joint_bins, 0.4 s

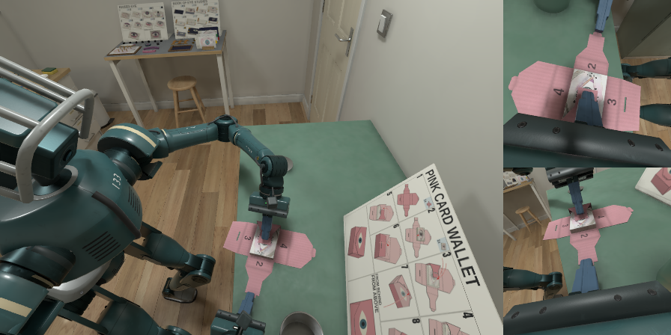R joints 71 51 -84 102 -52 41 -63, 459 -54 15, 4 87 -49, 100 -5 0, 0. L joints 74 48 -71 99 -77 75 -46, 469 120 34, -3 -54 -84, -100 6 -1, 0. Torso joints 266. Base. Camera 545 -242 680, -19 69 -70, 97 22 -6

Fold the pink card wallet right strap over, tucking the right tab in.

128 128 128 128 128 128 128 0 128 127 128 128 127 128 129 1 128 128 128 128
